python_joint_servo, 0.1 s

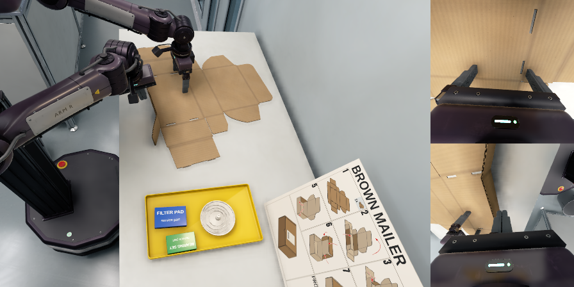R joints -15 18 -30 112 -27 -69 -27, 331 -45 936, 23 20 -95, -97 5 -22, 0. L joints 14 -7 -18 63 13 -77 7, 495 74 865, 2 0 -100, 0 100 0, 110. Torso joints 945. Base. Camera 242 -641 1589, 32 46 -83, 92 -35 16
right.servo_j([-0.270, 0.312, -0.523, 1.950, -0.472, -1.211, -0.466])
right.gripper.move(0.000)
left.servo_j([0.247, -0.130, -0.320, 1.100, 0.221, -1.353, 0.125])
left.gripper.move(0.110)
torso.move(0.945)
base.move(0.000, 0.000, 0.000)

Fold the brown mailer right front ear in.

right.servo_j([-0.229, 0.335, -0.629, 1.975, -0.262, -1.387, -0.313])
right.gripper.move(0.005)
left.servo_j([0.249, -0.135, -0.313, 1.067, 0.216, -1.322, 0.127])
torso.move(0.944)
